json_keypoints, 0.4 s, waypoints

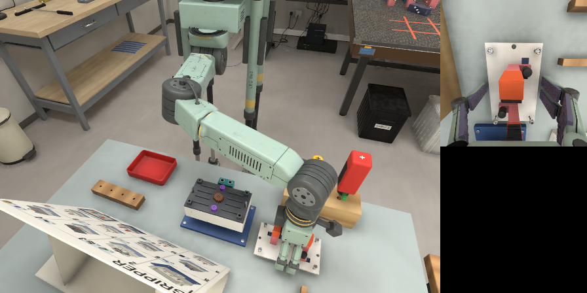R 750 363 19, 0 0 -100, 100 -4 0, 98. Base. Camera 1063 290 631, -69 -21 -70, -28 96 -2
{"arm": {"points": [749.6, 363.0, 139.3, 690.5, 365.4, 19.3, 808.8, 360.4, 19.3]}, "base": [0.0, 0.0, 0.000]}

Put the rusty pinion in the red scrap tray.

{"arm": {"points": [749.5, 362.9, 172.2, 686.5, 365.6, 52.1, 812.8, 360.1, 52.3]}, "base": [-0.1, -0.1, 0.000]}
